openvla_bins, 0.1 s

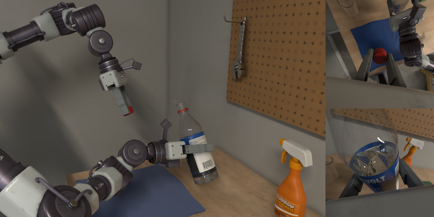R 127 121 838, 93 -2 37, 36 -20 -91, 71. L -108 13 868, 36 92 15, -13 21 -97, 33. Camera 517, 0 -96 -28

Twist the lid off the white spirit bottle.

131 131 138 121 130 135 164 117 144 135 130 128 131 0
